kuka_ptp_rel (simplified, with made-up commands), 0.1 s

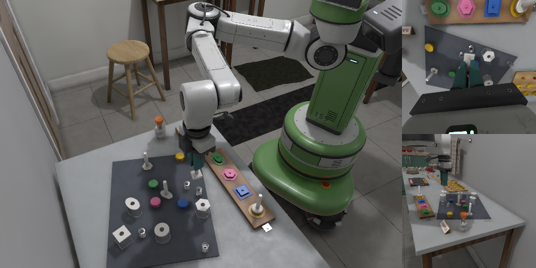R joints 65 97 -91 120 95 -86 68, 792 -108 145, 1 -1 -100, 22 98 -1, 10. Torso joints 284. Base. Camera 1213 256 802, -55 -46 -70, -64 77 1

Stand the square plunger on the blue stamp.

PTP_REL {A1 -0.43, A2 -0.13, A3 0.19, A4 3.39, A5 -0.15, A6 0.00, A7 2.55}
GRIP(7.3)
